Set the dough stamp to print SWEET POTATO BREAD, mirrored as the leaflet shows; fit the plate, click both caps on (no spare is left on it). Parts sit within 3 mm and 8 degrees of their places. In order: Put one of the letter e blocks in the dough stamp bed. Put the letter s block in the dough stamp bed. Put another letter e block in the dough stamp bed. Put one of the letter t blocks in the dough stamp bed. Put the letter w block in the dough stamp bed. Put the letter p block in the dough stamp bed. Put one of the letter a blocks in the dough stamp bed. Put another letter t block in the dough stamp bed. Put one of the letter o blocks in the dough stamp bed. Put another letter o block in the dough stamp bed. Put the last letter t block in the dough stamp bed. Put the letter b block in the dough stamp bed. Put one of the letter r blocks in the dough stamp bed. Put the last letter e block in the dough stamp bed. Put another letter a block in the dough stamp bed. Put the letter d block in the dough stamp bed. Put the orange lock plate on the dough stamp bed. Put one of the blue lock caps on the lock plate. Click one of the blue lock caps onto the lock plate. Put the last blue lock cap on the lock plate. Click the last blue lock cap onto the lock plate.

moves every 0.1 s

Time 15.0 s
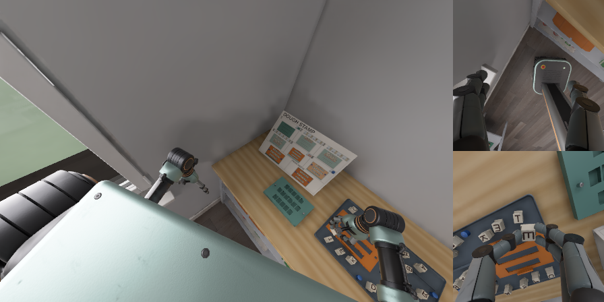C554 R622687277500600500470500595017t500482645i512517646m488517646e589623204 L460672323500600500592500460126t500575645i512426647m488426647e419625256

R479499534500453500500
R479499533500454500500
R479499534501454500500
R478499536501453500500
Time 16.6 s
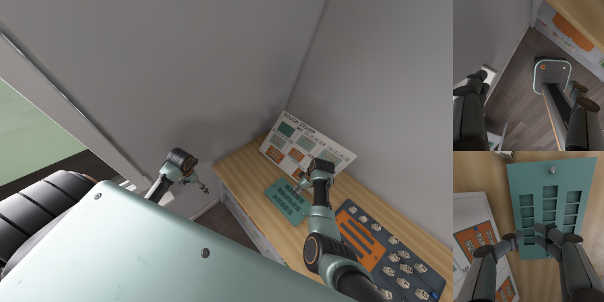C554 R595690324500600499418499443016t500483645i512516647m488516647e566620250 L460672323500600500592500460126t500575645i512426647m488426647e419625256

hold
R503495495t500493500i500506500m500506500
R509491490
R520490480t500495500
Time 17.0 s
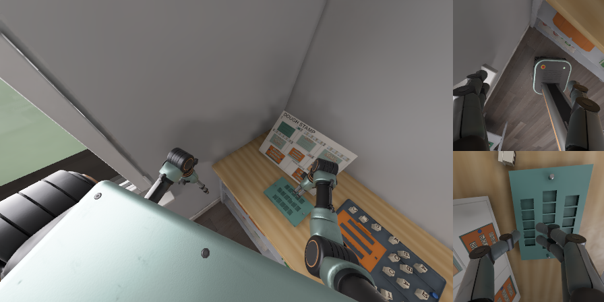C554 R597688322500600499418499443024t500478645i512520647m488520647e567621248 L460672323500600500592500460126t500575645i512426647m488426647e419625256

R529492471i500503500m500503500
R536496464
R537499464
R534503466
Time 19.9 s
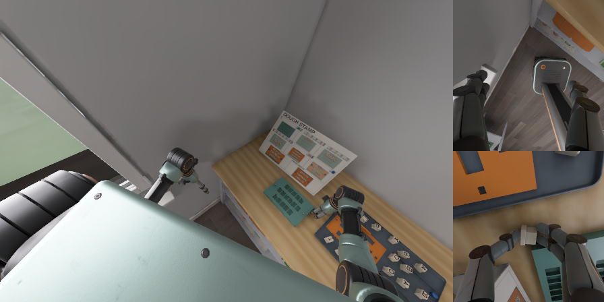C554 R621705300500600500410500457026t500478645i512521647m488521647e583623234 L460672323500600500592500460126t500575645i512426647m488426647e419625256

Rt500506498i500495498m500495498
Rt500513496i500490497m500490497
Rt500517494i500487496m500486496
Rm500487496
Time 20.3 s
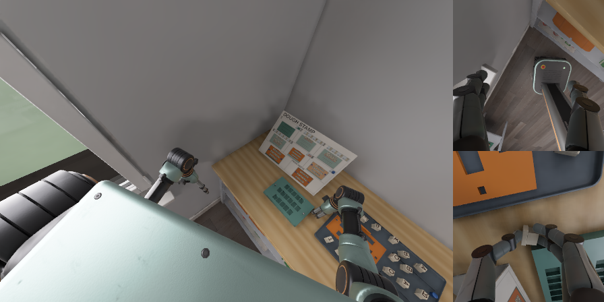C554 R621705300500600500410500457016t500484644i512514645m488521647e583623234 L460672323500600500592500460126t500575645i512426647m488426647e419625256

R499496499t500512495i500494498m500485495
R499490499t500508497i500499500m500488497
R497482495500502500500t500506498i500501501m500490497
R493476488500505500500t500504499i500503501m500492498
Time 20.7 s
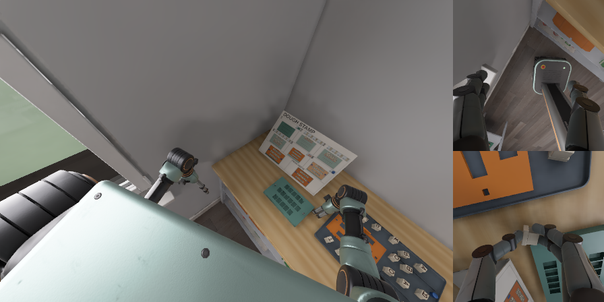C554 R620700298500600500409500459017t500483644i512514645m488521647e582623232 L460672323500600500592500460126t500575645i512426647m488426647e419625256

R487479476500511500500t500503499i500503501m500492498
R479488464500519500500t500502499i500503501m500493498
R474495456500525501500t500501499i500504501m500494498
R473498455500528501500t500501500
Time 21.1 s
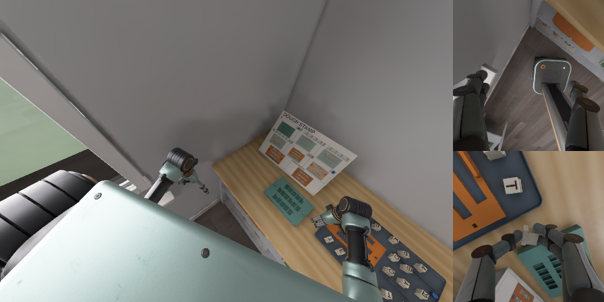C554 R612695284500600500401500487019t500482645i512516646m488521647e578627215 L460672323500600500592500460126t500575645i512426647m488426647e419625256

R474500456500528500500t500501500m500495499
R474501457500528500500t500504499i500499500m500492498
R476502460500526501500
R479504466500521501500
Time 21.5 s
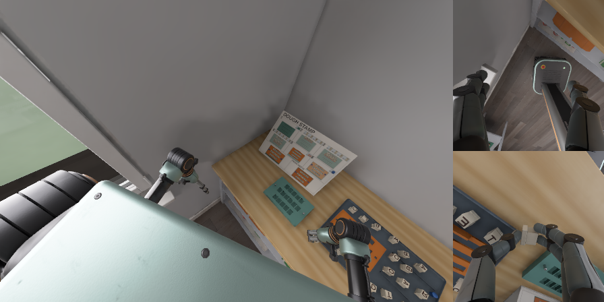C554 R601696267500600501403500526020t500481645i512516646m488520647e572627195 L460672323500600500592500460126t500575645i512426647m488426647e419625256

R483507472499516500500m500494498
R488510479499512500500
R492511486500508500500t500504499i500501500m500495498
R496510493500504500500t500503499
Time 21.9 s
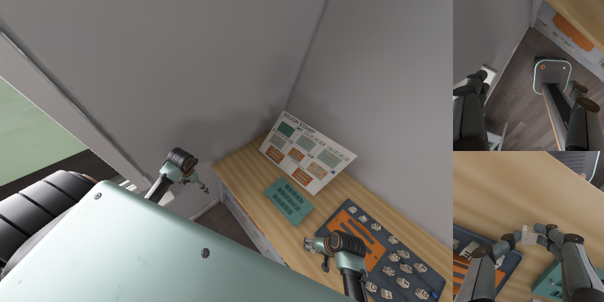C554 R596700259500600500409500540020t500481645i512516646m488520647e568625187 L460672323500600500592500460126t500575645i512426647m488426647e419625256

R498507497500502501500
hold
R500499499500500500500t500504499m500493498
R500499499i500499500
hold
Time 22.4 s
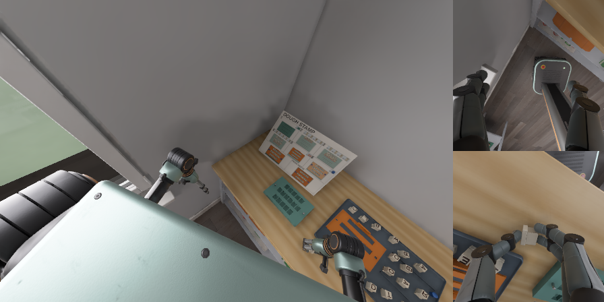C554 R596702259500600500409500542020t500481645i512517646m488520646e568625187 L460672323500600500592500460126t500575645i512426647m488426647e419625256

R499502500
R499506500m500494498
R500508499
R500507499i500501500m500495499
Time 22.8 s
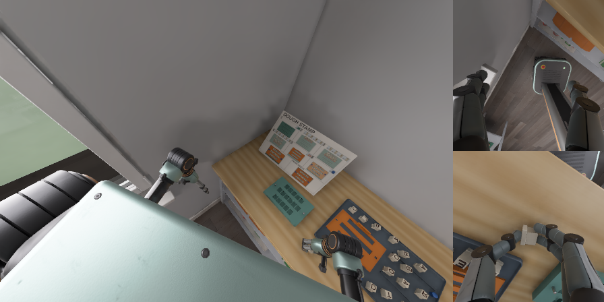C554 R596704259500600500409500541020t500481645i512516646m488520646e567625188 L460672323500600500592500460126t500575645i512426647m488426647e419625256

R500504500t500503499
hold
hold
R499499499
hold
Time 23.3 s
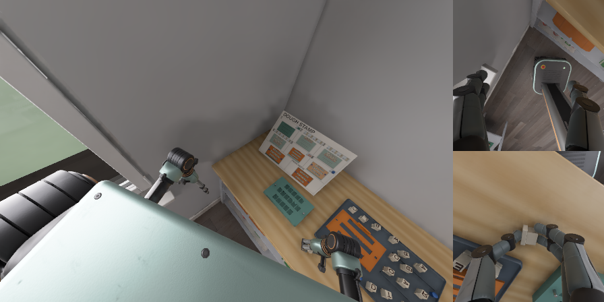C554 R596705259500600500409500541020t500481645i512517646m488520647e567626188 L460672323500600500592500460126t500575645i512426647m488426647e419625256

Rt500501499m500497499
Rt500500501m500499500
Rt500498500i500502500m500502500
Rt500497500i500503500m500503500
Rt500496500i500505500m500504500
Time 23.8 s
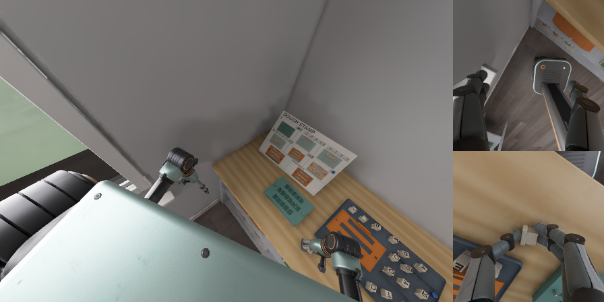C554 R596705259500600500409500541023t500479646i512518646m488522647e567626188 L460672323500600500592500460126t500575645i512426647m488426647e419625256

Rt500495500i500506500m500505500
Rt500496500i500506501m500503500
Rt500497500
hold
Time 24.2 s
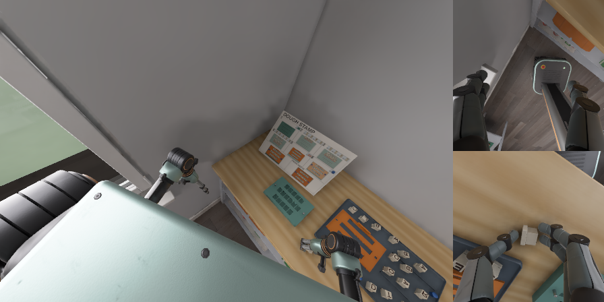C554 R596705259500600500409500541034t500474646i512525647m488526647e567626188 L460672323500600500592500460126t500575645i512426647m488426647e419625256

hold
R500496499
R500489499
R500485499500510499500
R500485499500526500500
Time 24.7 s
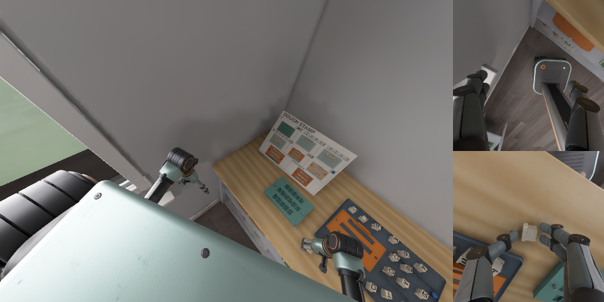C554 R596702259500600500411500546034t500474646i512525647m488526647e567625187 L460672323500600500592500460126t500575645i512426647m488426647e419625256

R500488499500539500500
R500492500500544500500
R500493500500547500500
R500493500500548500500
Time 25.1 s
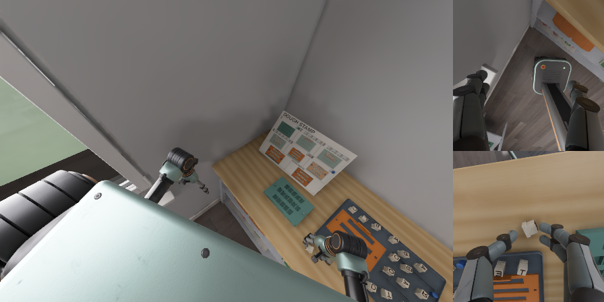C554 R596698259500600500455500589034t500474646i512525647m488526647e569625186 L460672323500600500592500460126t500575645i512426647m488426647e419625256

R499494499500547500500
R499494499500547500500
R500493499500545500500
R500493499500540500500
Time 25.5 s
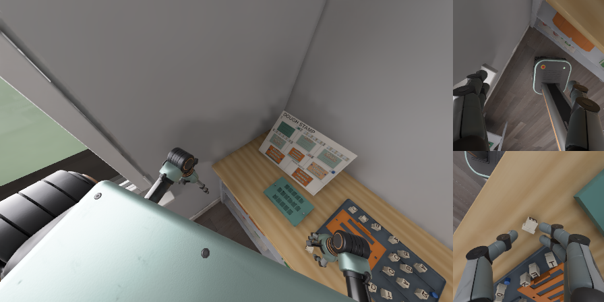C554 R596695259500600500520500598034t500474646i512525647m488526647e569624185 L460672323500600500592500460126t500575645i512426647m488426647e419625256

R500494499500529500500
hold
R500499500500503500500
hold
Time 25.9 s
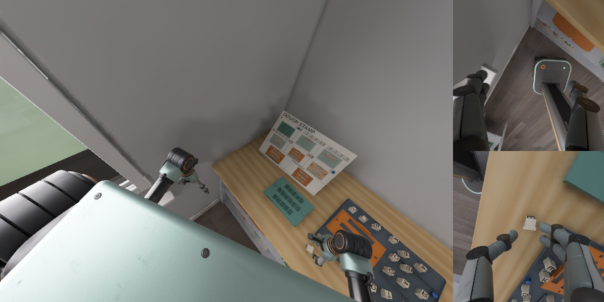C554 R596694259500600500545500589034t500474646i512525647m488526647e570624185 L460672323500600500592500460126t500575645i512426647m488426647e419625256

hold
hold
R498500501499502497500t500499500i500501500
R497502503497505493500
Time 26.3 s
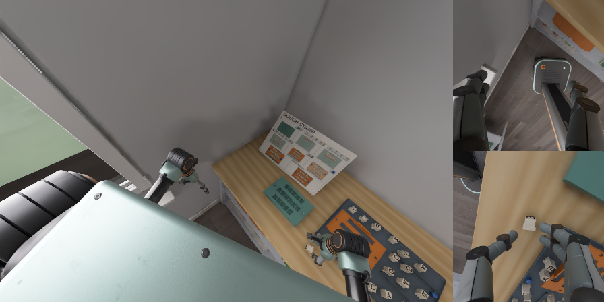C554 R596694259503600498547500588035t500473646i512525647m488526647e568625186 L460672323500600500592500460126t500575645i512426647m488426647e419625257

R497503503495507490500
R497504502494507489500
R497504502493508489500
R498505501493508489500
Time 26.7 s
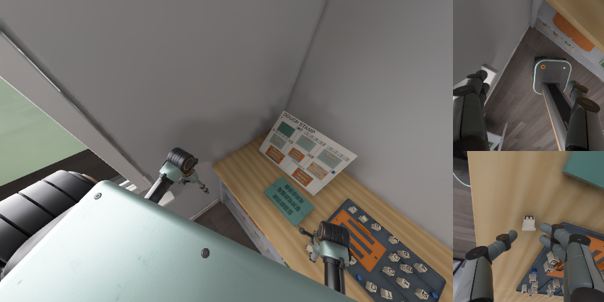C554 R596696260517598488556500583036t500473646i512526647m488526647e556628193 L460672323500600500592500460126t500575645i512426647m488426647e420625256

R499504501494506491500
R499504500495504493500
hold
hold
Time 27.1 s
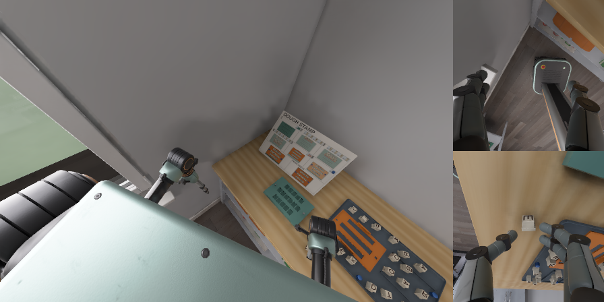C554 R595698260524595481561500580036t500473646i512526647m488526647e550629199 L460672323500600500592500460126t500575645i512426647m488426647e420625256

R500500498500501500500
hold
hold
R500505500
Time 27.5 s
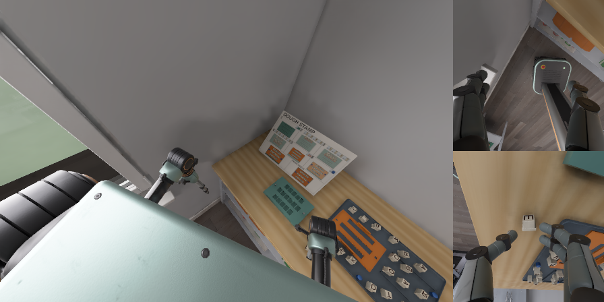C554 R595698260524595481561500579036t500473646i512526647m488526647e550629199 L460672323500600500592500460126t500575645i512426647m488426647e419625256

R500511500
R500514500
R500514499
R500510499
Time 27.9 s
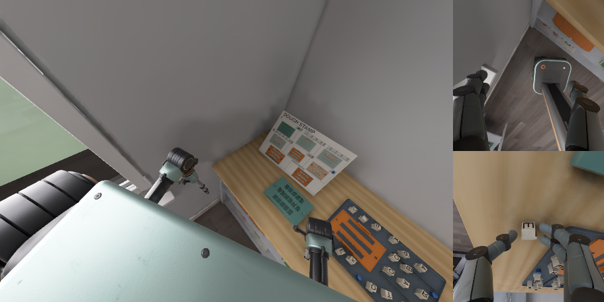C554 R595703260524595481561500579036t500473646i512526647m488526647e550629201 L460672323500600500592500460126t500575645i512426647m488426647e419625256

R500506499
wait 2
R500500499
hold
Rt500505500i500496500m500495500
Ri500495500m500494500
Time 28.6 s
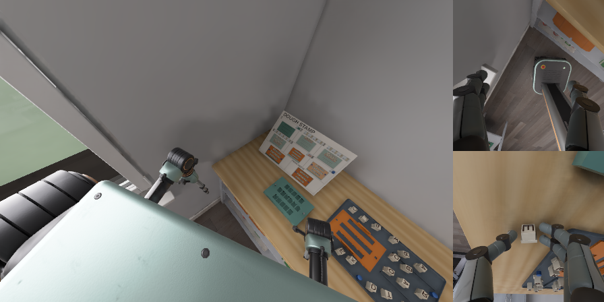C554 R595705260524595481561500579034t500474646i512525647m488525647e551629201 L460672323500600500592500460126t500575645i512426647m488426647e420625256

Rt500505500
Rt500505500i500495500m500494500
Rt500505500i500495500m500495500
Rt500505500i500495500
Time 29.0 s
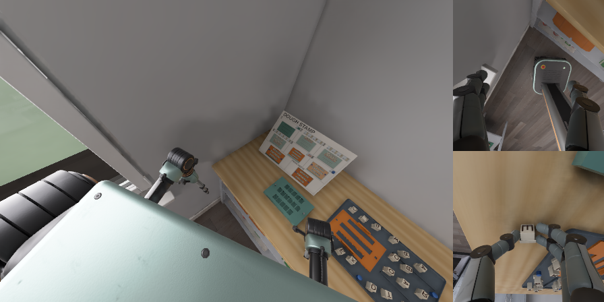C554 R595705260524595481561500579023t500479646i512520647m488519647e551629201 L460672323500600500592500460126t500575645i512426647m488426647e419625256

Rt500505498i500497499m500495498
Rt500513494i500493497m500488495
R500499499t500514494i500492497m500486495
R500493500t500511496i500495498m500489496
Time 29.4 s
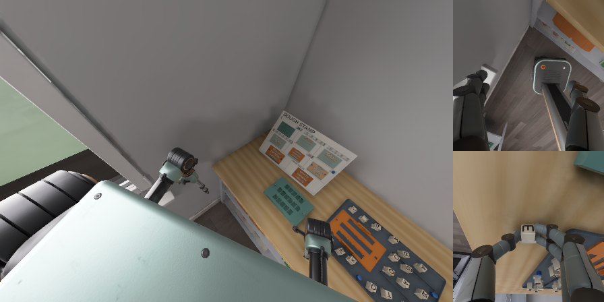C554 R595705260524595481561500579019t500482645i512517646m488518647e551629201 L460672323500600500592500460126t500575645i512426647m488426647e419625256

R500487500t500511496i500494498m500488496
R501484499502500502500
R501485498505501505500
R501490498507502509500
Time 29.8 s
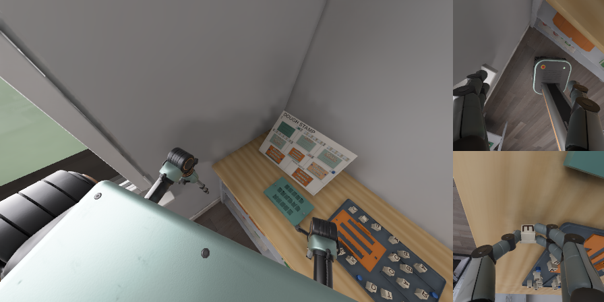C554 R596699260521596484562499579019t500482645i512517646m488518647e553629198 L460672323500600500592500460126t500575645i512426647m488426647e420625256

R501495498509503511500
R502497498510503512500t500512496m500487496
R502498497510503513500
R501498498510503513500t500514495i500492498m500486495
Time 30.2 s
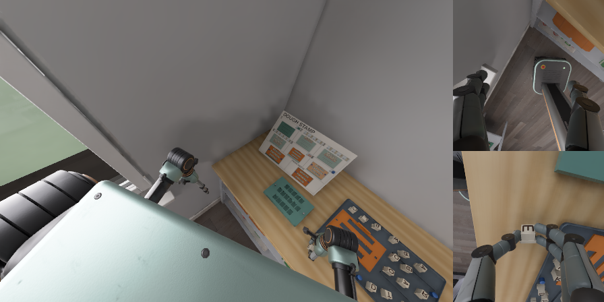C554 R596698260504600497565500576019t500482645i512517646m488518647e565626189 L460672323500600500592500460126t500575645i512426647m488426647e419625256

R501499498511503512500t500515494i500491497m500485494
R501500497511503512500t500513495i500493498m500486495
R501500497511503513500t500514494i500492497
R501500497511503513500m500485494
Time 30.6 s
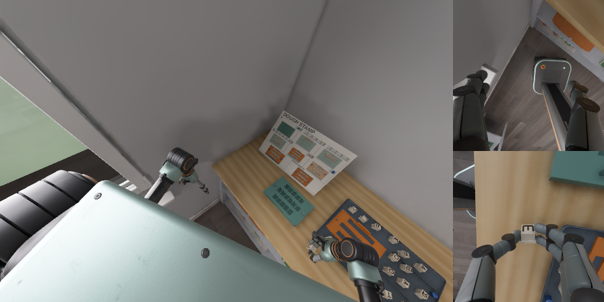C554 R596698260487598512568500573018t500482645i512517646m488518647e577620180 L460672323500600500592500460126t500575645i512426647m488426647e419625256

R501500498511503512500
R500501498512503512500m500485495
R500501498512503511500t500512496i500494498m500487496
R501501498511503511500t500510496i500495498m500488496
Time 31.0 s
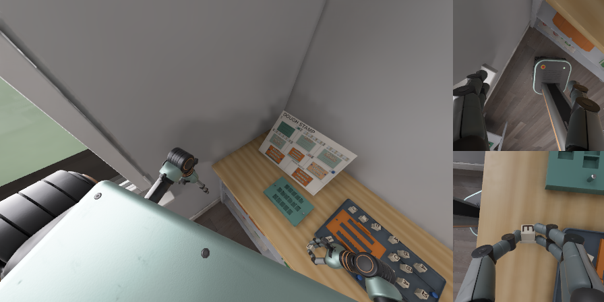C554 R595699260471591529571500570018t500482645i512517646m488518647e586614174 L460672323500600500592500460126t500575645i512426647m488426647e419625256

R501501498511503511500t500509497i500496499m500489496
R500501498512503511500
R500501498512503511500
R500501498512503511500
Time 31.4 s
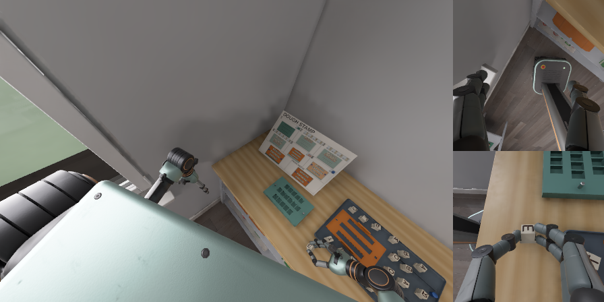C554 R596699259459579545574500567019t500482645i512517646m488518647e589611173 L460672323500600500592500460126t500575645i512426647m488426647e419625257

R500501499512503510500
R500502499512503511500
R500502499513503511500
R500501499513503510500
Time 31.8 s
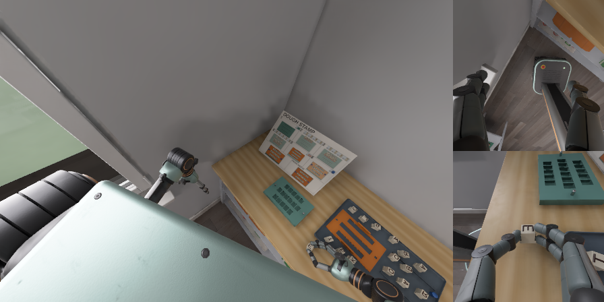C554 R596700259450563560577500564019t500482645i512517646m488518647e589613175 L460672323500600500592500460126t500575645i512426647m488426647e419625257

R500501499512503510500
R499502499512503510500
R499502499513503510500
R499502499513503509500
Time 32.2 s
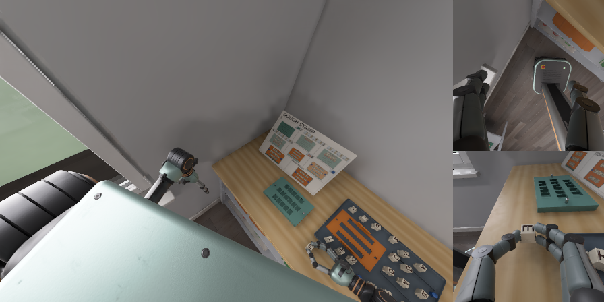C554 R596700259446543572580500560019t500482645i512517646m488518647e587617181 L460672323500600500592500460126t500575645i512426647m488426647e419625257

R500502499511503508500
R499501500507502505500
hold
hold
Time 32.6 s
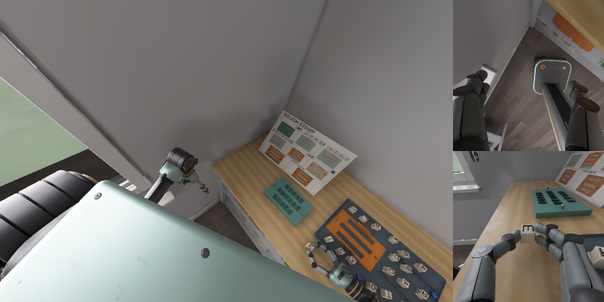C554 R596701259445530578582500558019t500482645i512517646m488518647e587620188 L460672323500600500592500460126t500575645i512426647m488426647e419625256

hold
R500504499
R500508499499499500500
R499509500
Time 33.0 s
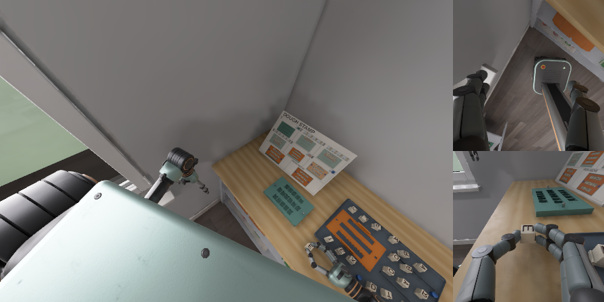C554 R596702259445531577581500558019t500482645i512517646m488518647e587621191 L460672323500600500592500460126t500575645i512426647m488426647e419625257

R499507500
hold
hold
hold
